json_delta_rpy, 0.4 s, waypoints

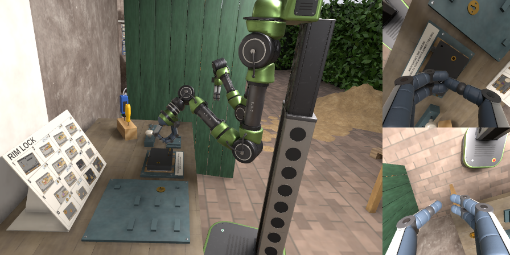R 325 -469 182, -1 0 -100, -8 100 0, 16, tips 0 -17 146, 12 16 147, -12 16 146. L 438 203 124, 11 10 -99, 70 70 15, 0, tips 0 6 129, 12 -5 131, -12 -5 130. Base. Camera 65 1178 616, 23 -90 -37, -96 -27 6

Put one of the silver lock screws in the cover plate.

{"right": {"thumb": {"thumb_x": 0.0, "thumb_y": 0.1, "thumb_z": 0.0}, "index": {"index_x": 0.0, "index_y": -0.1, "index_z": 0.0}, "middle": {"middle_x": 0.0, "middle_y": -0.7, "middle_z": -0.1}}, "left": {"position": {"x": -20.4, "y": 29.6, "z": -34.9}, "rotation": {"roll": 0.0, "pitch": 0.0, "yaw": 2.2}, "thumb": {"thumb_x": 0.0, "thumb_y": 0.1, "thumb_z": -0.1}, "index": {"index_x": 0.0, "index_y": -0.1, "index_z": -0.1}, "middle": {"middle_x": 0.0, "middle_y": -0.3, "middle_z": 0.0}}, "base": {"forward": -0.1, "left": 0.0, "turn_left": 0.0}}
